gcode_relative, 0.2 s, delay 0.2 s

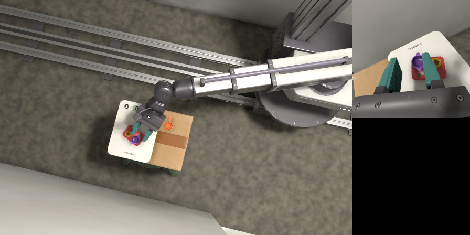R 429 -629 509, 82 -30 -48, -34 -94 0, 38. Base. Camera 524 -472 1665, -16 -4 -99, -22 97 0

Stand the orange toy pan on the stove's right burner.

G91 G1 X-31.1 Y28.1 Z0.2 A0.0 B0.0 C7.3 S25.3
